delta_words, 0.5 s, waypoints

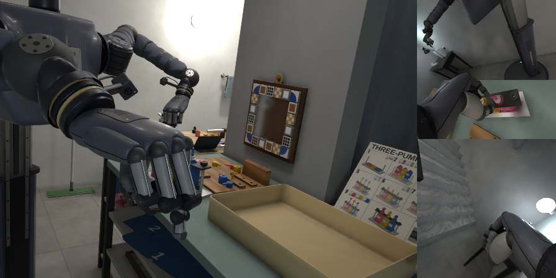R -12 161 302, 38 90 -19, 80 -43 -43, 0, tips 21 44 80, 18 47 124, 6 44 75, -10 40 66, -22 39 60. L -114 264 1227, 0 100 0, 34 0 94, 9, tips 15 -29 124, 15 -64 126, 6 -43 74, -10 -40 66, -22 -39 60. Base. Camera 456, 3 22 97, 99 -12 0

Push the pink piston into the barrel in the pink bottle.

R right 0 tipaway 0t500500500i500500500m500500500r500500500l500499500 L down 12 near 2 tipaway 0 open 1t500501500i500499500m500500499r500500500l500500498
